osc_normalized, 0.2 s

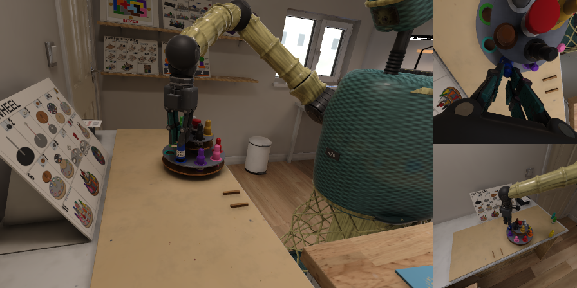R 730 -74 1025, 0 0 -100, -76 65 0, 16. Camera 883 577 1282, -36 -86 -38, -93 35 9

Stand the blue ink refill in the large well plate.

[-0.004, 0.005, -0.073, 0.001, 0.000, 0.014, 0.84]
